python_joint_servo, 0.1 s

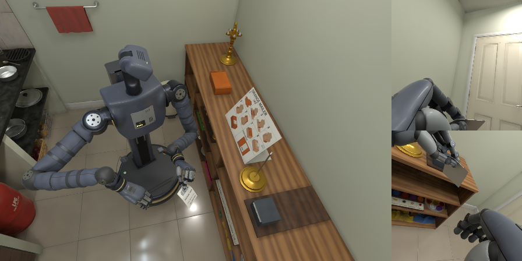R joints 63 69 -56 131 73 -63 23, 457 -189 202, 8 7 -99, 78 61 11, 65, tips 15 6 124, 21 87 126, 4 87 125, -12 88 122, -27 90 109. L joints 18 12 -47 124 -49 -53 97, 534 -7 255, 80 -53 -28, -56 -48 -68, 0, tips 16 -40 124, 17 -51 126, 6 -44 67, -10 -42 60, -22 -41 54. Torso joints 628. Base. Camera 832 -219 1186, -46 38 -80, 55 83 7
right.servo_j([1.101, 1.200, -0.975, 2.282, 1.267, -1.092, 0.404])
right.gripper.move(0.065)
right.move_thumb(0.015, 0.006, 0.124)
right.move_index(0.021, 0.087, 0.126)
right.move_middle(0.004, 0.087, 0.125)
right.move_ring(-0.012, 0.088, 0.122)
right.move_little(-0.027, 0.090, 0.109)
left.servo_j([0.320, 0.216, -0.815, 2.170, -0.852, -0.927, 1.694])
left.gripper.move(0.000)
left.move_thumb(0.016, -0.040, 0.124)
left.move_index(0.017, -0.051, 0.126)
left.move_middle(0.006, -0.044, 0.067)
left.move_ring(-0.010, -0.042, 0.060)
left.move_little(-0.022, -0.041, 0.054)
torso.move(0.628)
base.move(0.000, 0.000, 0.000)

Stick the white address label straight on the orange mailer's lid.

right.servo_j([1.098, 1.201, -0.975, 2.283, 1.264, -1.089, 0.404])
right.gripper.move(0.066)
right.move_thumb(0.015, 0.006, 0.125)
right.move_little(-0.027, 0.089, 0.109)
left.servo_j([0.312, 0.190, -0.895, 2.187, -0.900, -0.930, 1.712])
left.move_thumb(0.016, -0.044, 0.123)
left.move_index(0.018, -0.047, 0.124)
left.move_ring(-0.010, -0.042, 0.059)
left.move_little(-0.021, -0.041, 0.054)
torso.move(0.629)
